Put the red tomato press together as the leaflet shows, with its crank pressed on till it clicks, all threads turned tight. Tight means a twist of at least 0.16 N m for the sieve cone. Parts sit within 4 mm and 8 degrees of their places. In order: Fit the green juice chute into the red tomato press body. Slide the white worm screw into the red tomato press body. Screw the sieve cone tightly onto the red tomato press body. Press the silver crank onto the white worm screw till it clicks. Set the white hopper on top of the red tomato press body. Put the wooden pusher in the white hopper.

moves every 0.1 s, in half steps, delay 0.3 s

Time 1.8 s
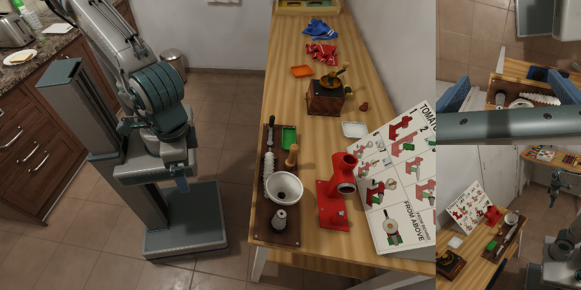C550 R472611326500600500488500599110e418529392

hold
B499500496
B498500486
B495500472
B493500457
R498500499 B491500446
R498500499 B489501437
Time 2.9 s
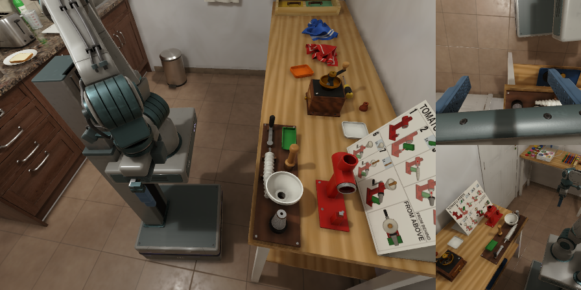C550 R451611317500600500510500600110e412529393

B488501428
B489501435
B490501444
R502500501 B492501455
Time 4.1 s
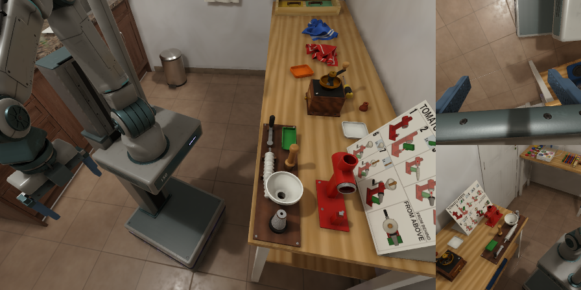C550 R411611311500600500549500587110e406529396

R499500497 B547497430
B548497427
B547497430
B542497438
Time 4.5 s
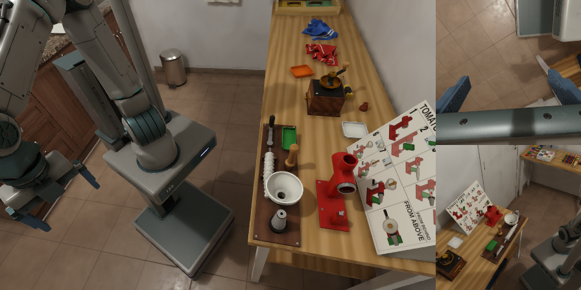C550 R410611302500600500564500577110e421529387

B535498447
R499500502 B526499462
B516499478
hold
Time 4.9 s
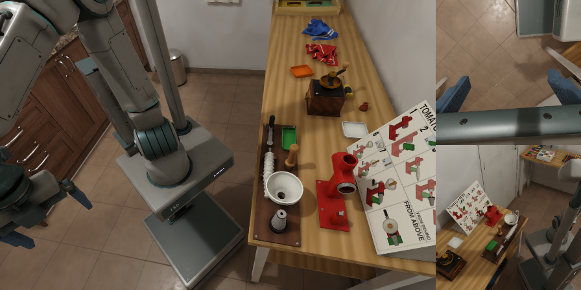C550 R407611293500600500578500562110e434529374

R499500502
hold
hold
hold
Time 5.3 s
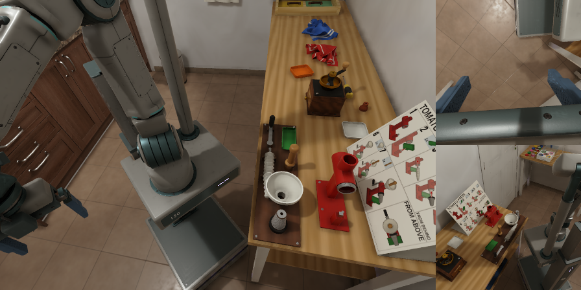C550 R407611292500600500580500560110e437529371

hold
hold
R503500499
R508502496502500501500
R517504493504498501500
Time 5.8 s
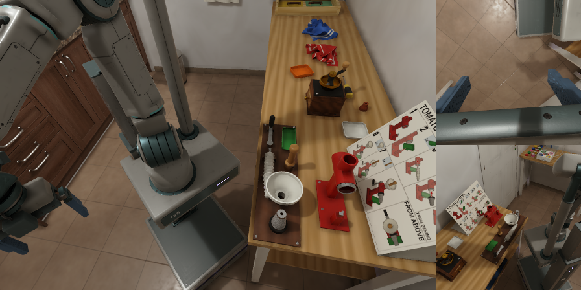C550 R407611292500600500580500560110e437529371

R528506490508496501500
R540508488512494502500
R550512483513494504500e507496466
R561514482515492505500e509496461
